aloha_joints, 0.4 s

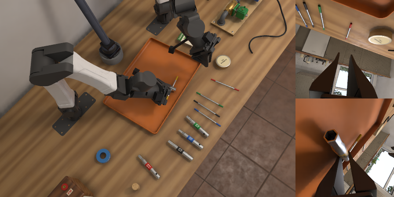R joints 46 6 145 -24 84 53, 300 20 21, 49 64 -59, -14 72 68, 16. L joints 32 -12 130 18 117 34, 380 162 103, 76 5 -65, -16 98 -11, 22. Camera 583 -318 947, -31 25 -92, 77 64 -9
[0.565, -0.215, 2.277, 0.323, 2.036, 0.590, 0.30, 0.796, 0.096, 2.531, -0.427, 1.472, 0.919, 0.21]

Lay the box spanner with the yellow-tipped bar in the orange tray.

[0.565, -0.215, 2.276, 0.322, 2.037, 0.588, 0.30, 0.796, 0.109, 2.539, -0.470, 1.477, 0.926, 0.08]
